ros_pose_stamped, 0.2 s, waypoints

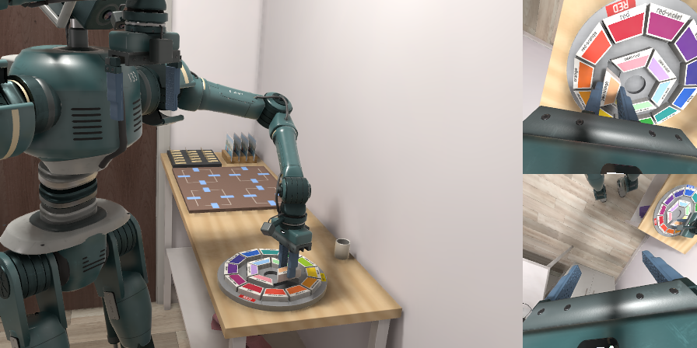R 336 -105 503, 0 0 -100, 0 100 0, 110. L 403 300 59, 0 0 -100, -92 39 0, 26. Base. Camera 963 -700 683, -52 79 -32, 82 57 7
right_pose: {position: {x: 0.3364, y: -0.1050, z: 0.5034}, orientation: {x: 0.000, y: -1.000, z: 0.000, w: 0.000}}
right_gripper: {position: 0.1100}
left_pose: {position: {x: 0.4030, y: 0.2997, z: 0.0593}, orientation: {x: 0.551, y: -0.834, z: 0.001, w: 0.002}}
left_gripper: {position: 0.0257}
base: {forward: 0.0000, left: 0.0000, turn_left: 0.000}

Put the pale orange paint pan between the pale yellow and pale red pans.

right_pose: {position: {x: 0.3365, y: -0.1050, z: 0.5035}, orientation: {x: 0.000, y: -1.000, z: 0.000, w: 0.000}}
left_pose: {position: {x: 0.4019, y: 0.2980, z: 0.0583}, orientation: {x: 0.551, y: -0.834, z: 0.001, w: 0.002}}
left_gripper: {position: 0.0208}
base: {forward: -0.0001, left: 0.0000, turn_left: 0.000}
